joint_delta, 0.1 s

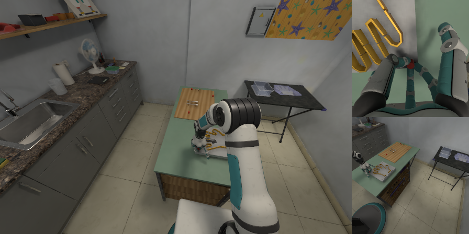R joints -17 45 103 -6 35 -98, 561 140 884, -1 -7 -100, -51 86 -5, 11, tips 0 -13 145, 89 -29 145, 8 12 146, -8 12 146, -89 -29 145. Torso joints 764. Base. Head 11 44. Camera 22 204 1714, 70 14 -70, 20 -98 0

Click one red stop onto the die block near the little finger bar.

R500512494498495502489t500522484i500500500m485481484r514481485l500500500 B500500500
